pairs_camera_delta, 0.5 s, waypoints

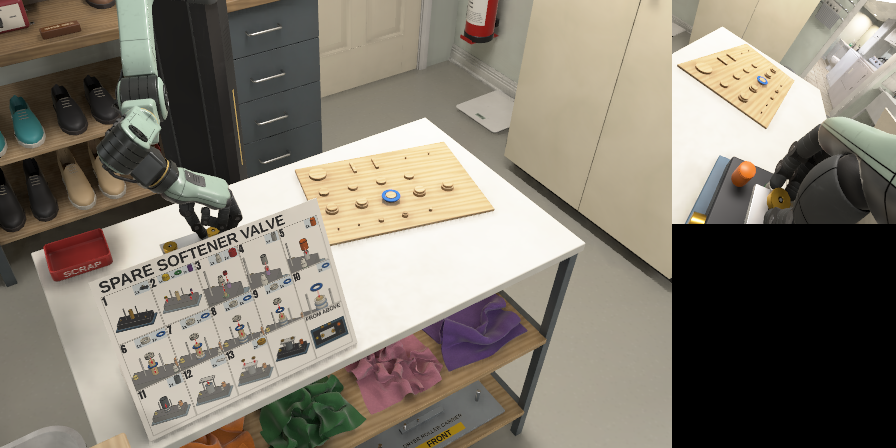R -248 10 1337, 2 75 66, 97 -17 17, 20, tips 20 36 149, 31 76 150, 8 75 150, -13 51 68. Base. Camera 1042, -1 -75 -66

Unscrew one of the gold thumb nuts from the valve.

position x=+1 y=-1 z=+1 rotation rx=+0.9 ry=+30.0 rz=+26.9 grip=+10 thumb thumb_x=+0 thumb_y=-7 thumb_z=-1 index index_x=-1 index_y=+7 index_z=-1 middle middle_x=+0 middle_y=+7 middle_z=+0 ring ring_x=+0 ring_y=-1 ring_z=+3 | base forward=+0 left=+0 turn_left=+0.0
